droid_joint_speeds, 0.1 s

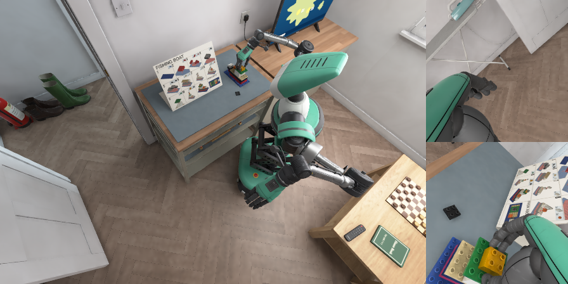R joints 111 115 -81 125 117 -73 -36, 367 -389 127, 0 -1 -100, 71 71 0, 39, tips 14 19 125, 24 72 125, 6 73 124, -10 42 58, -22 40 52. L joints 95 145 -43 131 105 -83 33, 245 500 266, 0 1 -100, -77 -64 0, 96, tips 15 12 123, 21 -106 124, 4 -106 125, -13 -107 122, -28 -104 102. Torso joints 145. Base. Camera 436 716 1054, 4 -46 -88, -99 -16 4

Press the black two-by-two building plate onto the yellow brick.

[0.00, 0.00, 0.00, 0.00, 0.00, 0.00, 0.00, 0.59, 0.000, 0.000, 0.000, 0.000, 0.000, 0.000, 0.000, -0.020, 0.010, 0.000, 0.006, -0.019, 0.000, 0.000, 0.000, 0.00, 0.00, 0.00, 0.00, 0.00, 0.00, 0.00, 0.00, 0.000, 0.000, 0.000, 0.000, 0.000, 0.000, 0.000, 0.000, 0.000, 0.000, 0.000, 0.000, 0.000, 0.000, 0.000, 0.000, 0.000, 0.000, 0.00]
